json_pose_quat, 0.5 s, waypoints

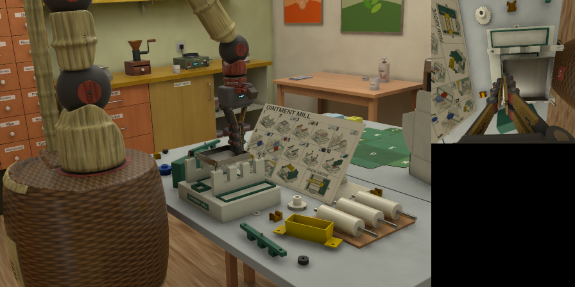R 445 -11 862, 0 0 -100, -100 -9 0, 2. Base. Camera -219 -1152 1254, 44 85 -28, 88 -47 -6
{"arm": {"position": [0.445, -0.011, 0.862], "rotation": [0.000, -0.738, 0.675, 0.000], "gripper": 0.002}, "base": [0.000, 0.000, 0.000]}

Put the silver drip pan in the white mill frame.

{"arm": {"position": [0.445, -0.012, 0.807], "rotation": [0.000, -0.738, 0.675, 0.001], "gripper": 0.000}}
